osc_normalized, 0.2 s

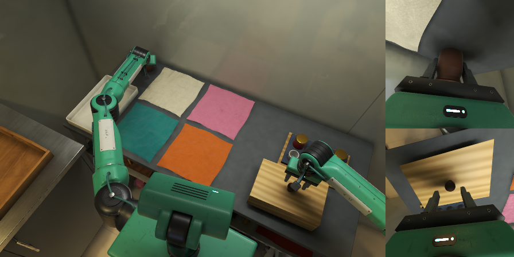R 470 -221 157, 0 1 -100, 0 100 1, 54. L 825 670 30, 51 26 -82, -47 88 -1, 58. Base. Camera -57 -93 1132, 48 27 -84, 48 -88 -1

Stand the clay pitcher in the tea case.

[0.000, 0.000, 0.000, 0.000, 0.000, 0.000, 0.01, 0.000, 0.000, 0.000, 0.000, 0.000, 0.000, 0.13, 0.000, 0.000, 0.000]
